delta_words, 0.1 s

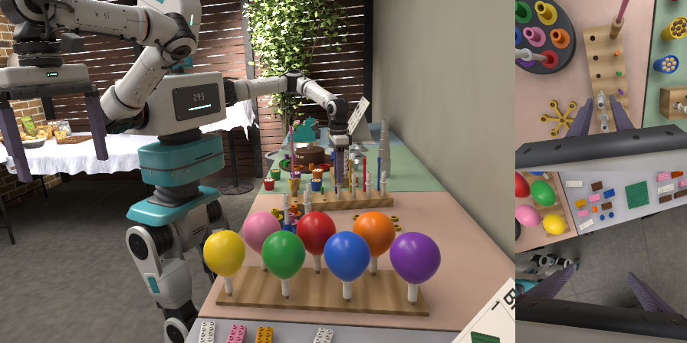R -352 140 611, 0 100 0, -56 0 -83, 128. L 269 427 1267, -1 100 1, 2 -1 100, 40. Base. Camera 550, -2 29 96, 100 8 0

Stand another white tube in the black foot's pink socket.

R right 0 L down 14 tipaway 0 close 40 B500500500
